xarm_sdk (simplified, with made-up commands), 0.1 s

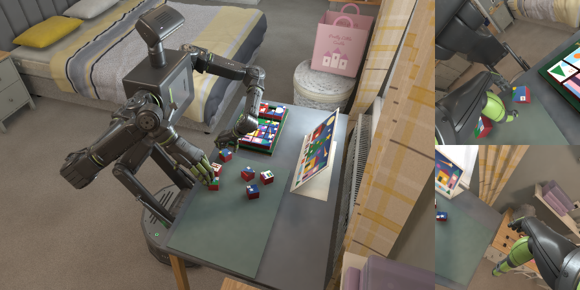R 352 -411 1176, 0 -1 -100, 100 0 0, 96, tips 15 -12 123, 21 106 124, 4 106 125, -13 107 122, -28 104 102. L 294 35 858, 0 1 -100, 100 -7 0, 55, tips 15 -12 125, 24 -82 125, 6 -82 125, -10 -40 66, -22 -39 59. Base. Camera 692 -1000 1909, -29 67 -68, 93 36 -4
right.set_servo_cartesian([351.8, -411.0, 1176.2, 179.8, 0.3, 90.0])
right.set_gripper_position(850)
right.move_thumb(15.0, -12.0, 123.1)
right.move_index(21.1, 105.6, 124.2)
right.move_middle(4.0, 106.3, 125.3)
right.move_ring(-12.5, 106.7, 121.6)
right.move_little(-28.1, 104.4, 102.2)
left.set_servo_cartesian([294.5, 35.5, 858.0, -180.0, -0.4, 86.0])
left.set_gripper_position(488)
left.move_thumb(15.4, -11.9, 124.8)
left.move_index(23.5, -81.8, 125.5)
left.move_middle(6.1, -82.1, 125.4)
left.move_ring(-10.1, -40.2, 65.7)
left.move_little(-21.5, -39.2, 59.4)
base.move(0.0, 0.0, 0.0)

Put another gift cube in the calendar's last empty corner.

right.set_servo_cartesian([351.7, -410.7, 1176.3, 179.8, 0.3, 90.0])
right.move_thumb(14.9, -12.0, 123.1)
left.set_servo_cartesian([276.2, -20.7, 852.1, -179.9, 0.0, 85.0])
left.set_gripper_position(489)
left.move_thumb(15.3, -12.2, 124.8)
left.move_index(23.5, -81.3, 125.5)
left.move_middle(6.1, -81.5, 125.4)
left.move_ring(-10.2, -40.3, 65.7)
left.move_little(-21.4, -39.5, 59.4)
